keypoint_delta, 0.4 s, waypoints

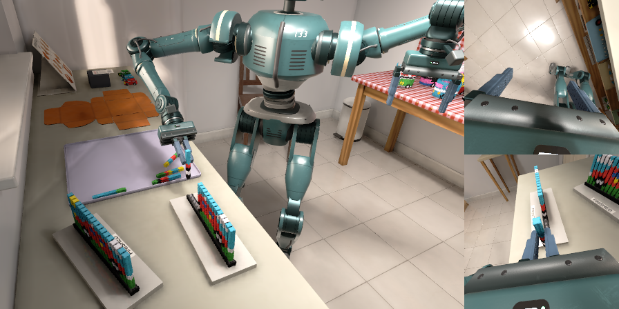R -115 497 795, 39 51 -77, -88 -2 -47, 13. L 472 266 729, 0 100 0, -95 0 30, 110. Base. Camera 628, 2 51 86, 100 -4 0

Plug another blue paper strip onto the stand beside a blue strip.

R559512450496497497504498502 L500500500 B500500500
